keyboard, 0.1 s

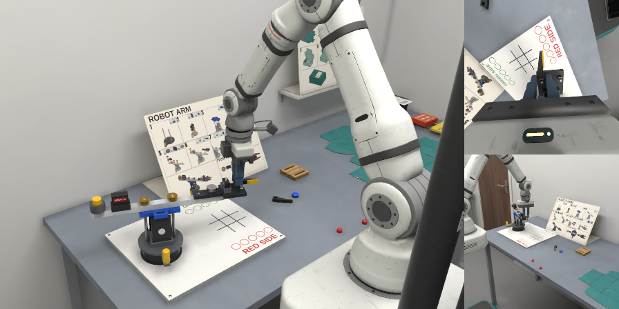R 30 629 1091, 0 100 -1, 28 -1 -96, 17. Base. Camera 827, 1 45 89, 100 -2 0

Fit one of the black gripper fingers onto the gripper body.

> z15
